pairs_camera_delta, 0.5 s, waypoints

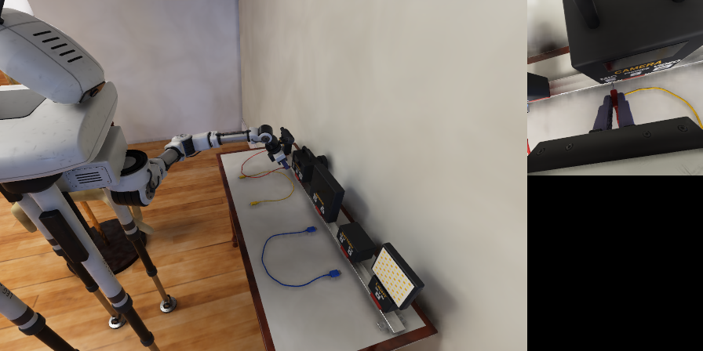R 111 -49 1256, 46 60 65, 27 61 -75, 11. Base. Camera 805, 2 -79 -62

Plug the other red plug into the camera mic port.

position x=+15 y=-3 z=+4 rotation rx=+0.0 ry=+0.0 rz=-0.1 grip=-11 | base forward=+0 left=+0 turn_left=+0.0
